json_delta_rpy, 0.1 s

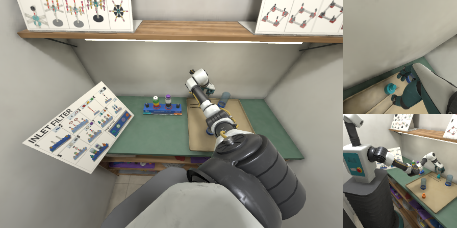R 420 -660 94, 0 1 -100, -13 -99 -1, 46, tips 15 16 124, 24 78 126, 6 78 125, -10 40 66, -22 39 60. Base. Head -38 50. Camera 58 -54 669, 49 -39 -78, -62 -79 1

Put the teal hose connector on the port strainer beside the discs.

{"arm": {"position": {"x": 0.1, "y": -0.1, "z": -1.0}}}
